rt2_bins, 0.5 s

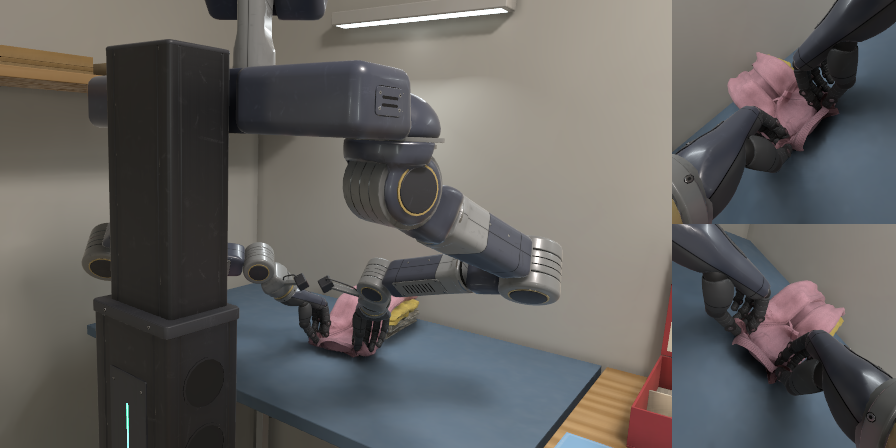R 436 82 23, 4 17 -99, 85 52 12, 0, tips 18 47 121, 24 60 126, 3 57 124, -13 54 121, -28 56 109. L 412 185 21, 10 -12 -99, -98 14 -12, 0, tips 18 -46 121, 21 -61 126, 4 -60 124, -12 -55 122, -28 -57 109. Base. Camera -547 -612 484, 78 61 -16, 62 -78 4

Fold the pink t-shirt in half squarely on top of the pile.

0 129 129 141 129 129 128 255 128 128 128 128 126 128 128 128 128 128 127 128 128 128 128 130 129 141 126 129 125 255 128 128 128 128 128 128 128 128 128 128 129 128 128 129 128 128 128 128
